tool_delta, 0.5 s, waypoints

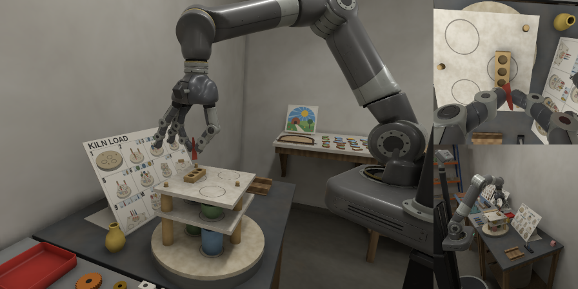R -53 154 617, -1 100 2, -92 -2 38, 3, tips 0 -11 176, 30 96 176, 0 15 178, -30 95 176. Base. Camera 441, 0 24 97, 100 -2 0

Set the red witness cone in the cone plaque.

R537493522502501500497t500507498i500501500m500490496r500500500 B500500500
